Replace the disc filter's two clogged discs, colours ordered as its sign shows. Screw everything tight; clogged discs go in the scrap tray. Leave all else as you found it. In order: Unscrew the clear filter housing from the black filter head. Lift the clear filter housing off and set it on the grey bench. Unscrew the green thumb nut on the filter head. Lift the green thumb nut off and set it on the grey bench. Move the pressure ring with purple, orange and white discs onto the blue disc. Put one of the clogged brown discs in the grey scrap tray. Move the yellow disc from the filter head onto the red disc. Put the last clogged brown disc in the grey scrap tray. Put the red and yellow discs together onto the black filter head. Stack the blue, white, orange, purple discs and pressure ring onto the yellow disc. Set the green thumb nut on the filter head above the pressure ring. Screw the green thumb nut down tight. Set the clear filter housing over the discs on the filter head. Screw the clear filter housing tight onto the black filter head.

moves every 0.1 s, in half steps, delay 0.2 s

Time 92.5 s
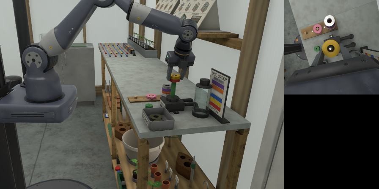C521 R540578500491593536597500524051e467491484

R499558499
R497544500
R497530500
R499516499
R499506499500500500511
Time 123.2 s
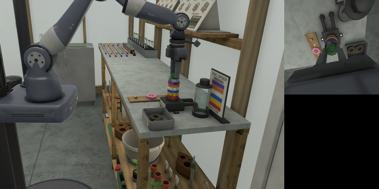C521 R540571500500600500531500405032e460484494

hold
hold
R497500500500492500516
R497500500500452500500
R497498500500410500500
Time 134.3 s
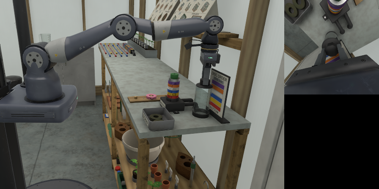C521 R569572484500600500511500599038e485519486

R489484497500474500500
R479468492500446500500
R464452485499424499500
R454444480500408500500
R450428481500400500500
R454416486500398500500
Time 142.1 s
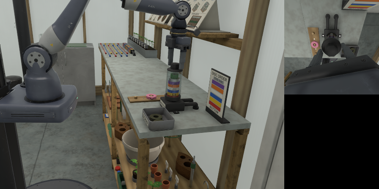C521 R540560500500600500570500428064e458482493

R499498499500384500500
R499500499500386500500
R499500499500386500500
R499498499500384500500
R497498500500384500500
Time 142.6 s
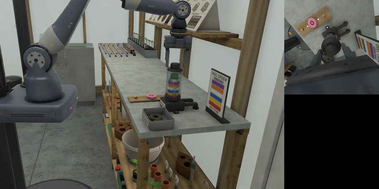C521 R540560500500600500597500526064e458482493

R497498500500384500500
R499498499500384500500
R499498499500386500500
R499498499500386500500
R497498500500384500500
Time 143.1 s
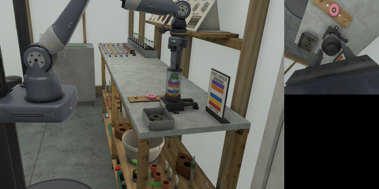C521 R540560500500600500524500597064e458482493

R496498498500384500500
R497498497500386500500
R499498499500384500500
R499500499500384500500
R497500500500386500500
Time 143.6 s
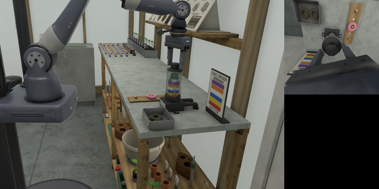C521 R540560500500600500426500567064e458482493

R499498499500386500500
R499498499500392500460
R499498499500432500460
R497498500500476500460
R497498500499496499460
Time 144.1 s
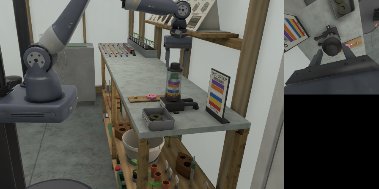C521 R540560500500600500404500473059e458482493

R496498498499500499460
R500498500501500499461
R500498500501508499500
R500498500501548499500
R500498500501592499500
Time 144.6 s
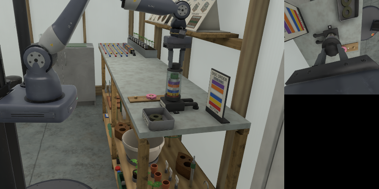C521 R540560500500600499405500469038e458482493

R500498500501612499500
R500498500501616499500
R500498500501618499500
R500498500501616499500
R501498499500616497500
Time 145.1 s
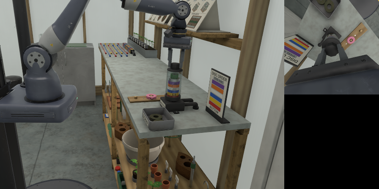C521 R540560500500600500415500552038e458482493

R501498499500616497500
R501498499500618497500
R501498499500616497500
R501498499499616499500
R501498499499616499500
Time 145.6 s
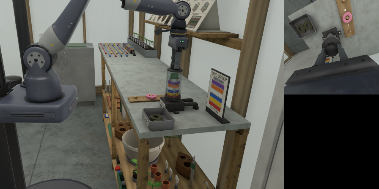C521 R540561500500600500506500600038e458482493

R501498499499618499500
R500498497499616499500
R500498497499616499500
R500498497499616499500
R500498497499618499500
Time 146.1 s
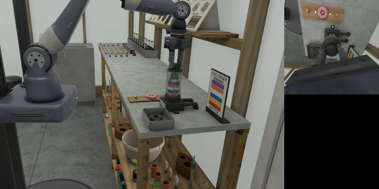C521 R540561501500600501590500544038e458482493

R500498497500616500500
R500498497500616500500
R500498497500616500500
R500498497500618500500
R500498497500610500500
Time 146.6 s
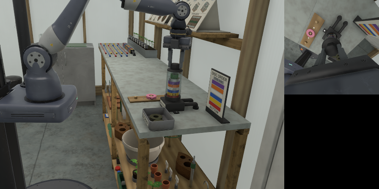C521 R540561501501600500582500442038e458482493

R499498499500570500500
hold
R499498499500506500500
hold
hold
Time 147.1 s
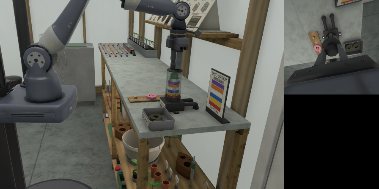C521 R540561500501600500532500405038e458482493

R499498499500500500510
hold
hold
hold
R499498499500492500516
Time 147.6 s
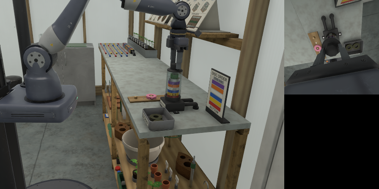C521 R540561500501600500531500405048e458482493

R499498499500452500500
R497500497500410500500
R496500498500390500500
R497498500500386500500
R497498500500386500500
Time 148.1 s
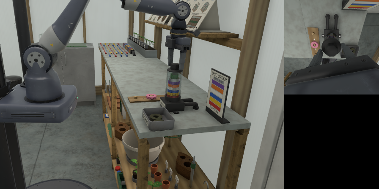C521 R540561500501600500569500428064e458482493

R499498499500386500500
R499498499500384500500
R499498499500384500500
R497498500500384500500
R497498500500384500500
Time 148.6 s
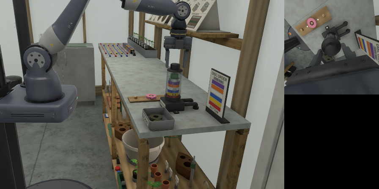C521 R540561500500600500597500526064e458482493

R499498499500384500500
R499498499500384500500
R499498499500386500500
R499498499500384500500
R499498499500384500500
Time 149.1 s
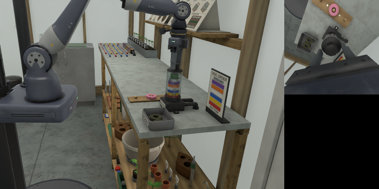C521 R540561500500600500524500597064e458482493

R496498498500386500500
R496498498500386500500
R499498499499386499500
R499500499500386500500
R497498500500384500500
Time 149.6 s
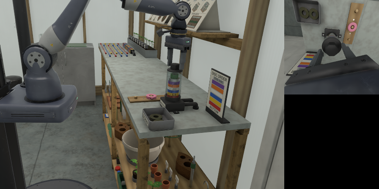C521 R540561500500600500426500567064e458482493

R499498499500384500500
R499498499500394500460
R499500499500432500460
R497498500500474500460
R496498498500496500460
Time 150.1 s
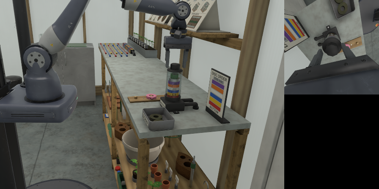C521 R540561500500600500404500473055e458482493

R497498497501502499460
R500498500501502499490
R500498500501508499490
R500498500501548499490
R500498500501590499500
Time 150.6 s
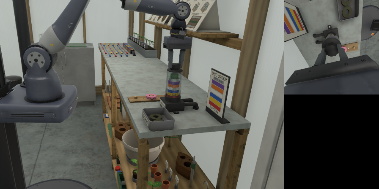C521 R540561500500600500405500469038e458482493

R500498500500612497500
R500498500500616497500
R501498499500616497500
R501498499500616497500
R501498499499616499500
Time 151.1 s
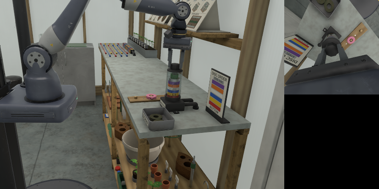C521 R540561500500600500415500553038e458482493

R501498499499618499500
R501498499499618499500
R501498499499616499500
R501498499499616499500
R501498499499616499500
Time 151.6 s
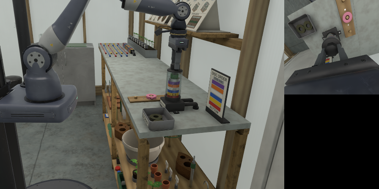C521 R540561500500600500506500600038e458482493

R501498499499618499500
R500498497499618499500
R500498497500616500500
R500498497500616500500
R500498497500618500500
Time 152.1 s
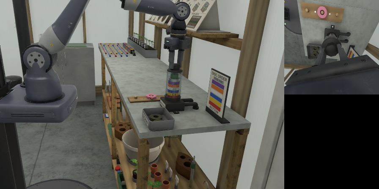C521 R540561501500600500590500544038e458482493

R500498497500618500500
R500498497500616500500
R500498497500616500500
R500498497500616500500
R500498497500610500500
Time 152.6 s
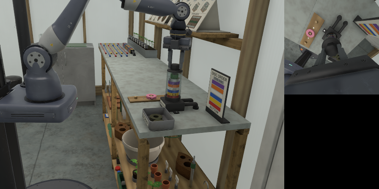C521 R540561501501600500581500442038e458482493

R499498499500570500500
R499498499500528500500
hold
hold
R499498499500500500510
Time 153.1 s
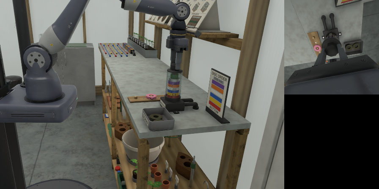C521 R540562500501600500531500405038e458482493

hold
hold
hold
R499498499500492500516
R499498499500452500500
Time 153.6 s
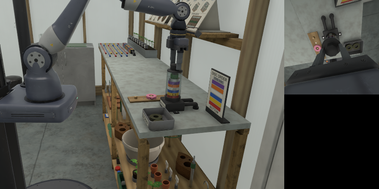C521 R540561500501600500531500405048e458482493

R499498499500410500500
R496498498500388500500
R496500498500384500500
R499498499500382500500
R499498499500384500500
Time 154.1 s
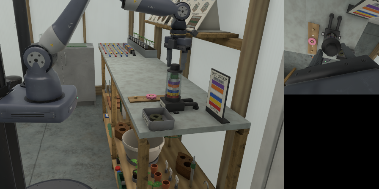C521 R540561500501600500584499445064e458482493

R497498500500382500500
R497498500500382500500
R499498499500384500500
R499500499500384500500
R499500499500384500500
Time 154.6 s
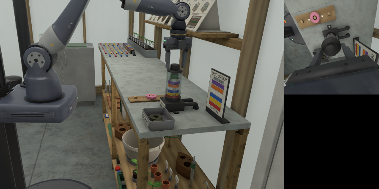C521 R540561500501600500587500550064e458482493

R497498500500384500500
R496498498500384500500
R497498497500384500500
R499498499499384499500
R499498499499382499500
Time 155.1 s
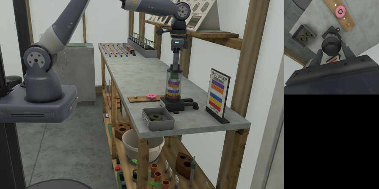C521 R540562500500600500497500600064e458482493

R497498500500384500500
R499498499500390500460
R499498499500432500460
R497498500500476500460
R497498500500496500460
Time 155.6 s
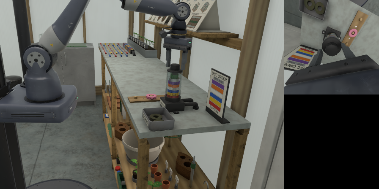C521 R540561500501600500413500549055e458482493

R499498499500500500460
hold
R500498497499508499500
R500498497499546499500
R500500497500588500500
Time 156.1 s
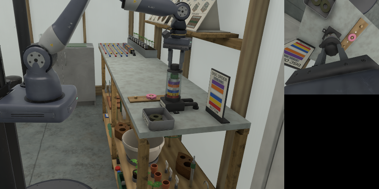C521 R540561501500600500411500545038e458482493

R500500497500610500500
R500500497500612500500
R499500499500614500500
R499500499500614500500
R499500499500614500500
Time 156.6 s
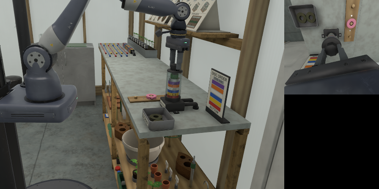C521 R540561500500600500474500596038e458482493

R499500499500612500500
R499500499500612500500
R499500499500612500500
R499500499500610500500
R499500499500612500500
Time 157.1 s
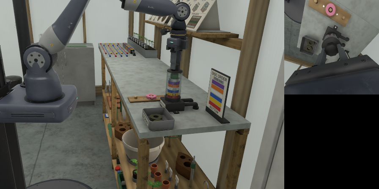C521 R540562500500600500571500571038e458482493

R500500500500612500500
R500500500500612500500
R500500500500612500500
R500500500500610500500
R500500500501612499500
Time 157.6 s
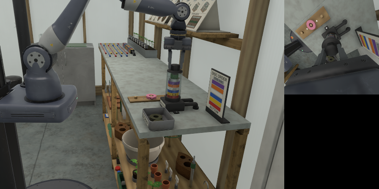C521 R540562500500600500597500475038e458482493

R501500499501604499500
R501500499500566500500
R501498499500526500500
hold
hold
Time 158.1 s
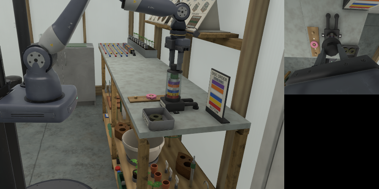C521 R540562501500600500553500415039e458482493

R499498499500508497515
hold
hold
R499500499500506500500
R499496499
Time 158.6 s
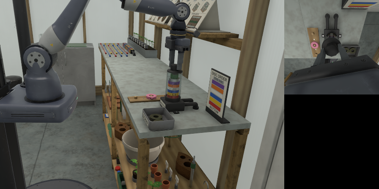C521 R540562500501600500550500414052e458482493

R499480499
R496464498
R489454497
R477450496
R452450495
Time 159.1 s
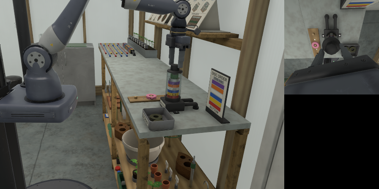C521 R540557500501600500548500413054e456481493

R428450493
R418456491
R424468492
R444482492
R462492494
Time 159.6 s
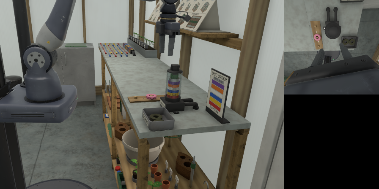C521 R525545499501600500548499413054e439470492

R480498496
R493498498
hold
hold
hold
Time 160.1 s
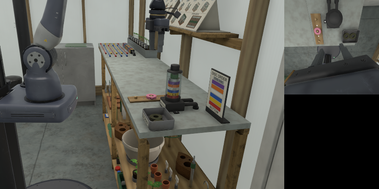C521 R518543498501600500548500413054e435468491

hold
hold
R500500497
hold
hold
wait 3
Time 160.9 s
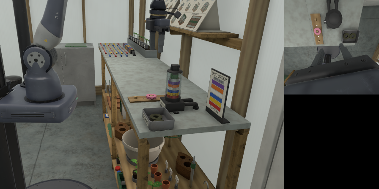C521 R518543498501600500548500413054e435468491

hold
hold
hold
hold
hold
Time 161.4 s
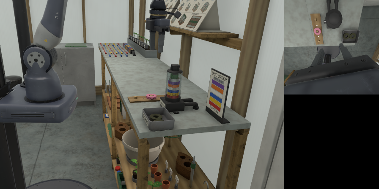C521 R518543498501600500548500413054e435468491

done
